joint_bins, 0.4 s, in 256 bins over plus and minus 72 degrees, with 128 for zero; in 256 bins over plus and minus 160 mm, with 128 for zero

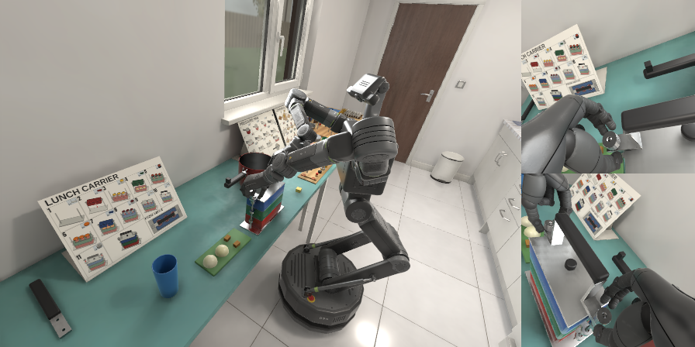R joints 113 15 -102 126 -120 75 -68, 368 61 194, 1 17 -98, 98 18 4, 30, tips 16 25 124, 24 69 126, 6 70 126, -10 41 66, -21 39 59. L joints -21 134 9 124 71 -19 75, 453 261 191, 2 -17 -98, -100 9 -3, 30, tips 14 -24 124, 24 -69 125, 7 -69 125, -10 -41 64, -22 -39 59. Torso joints 260. Base. Camera 363 1037 764, 8 -85 -51, -99 -14 9

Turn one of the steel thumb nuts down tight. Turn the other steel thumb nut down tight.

127 135 127 128 127 114 109 79 128 128 128 128 128 128 128 128 128 128 128 128 128 128 128 124 125 138 133 116 108 154 80 128 128 128 128 128 128 128 128 128 128 129 129 128 128 128 128 128 128 128
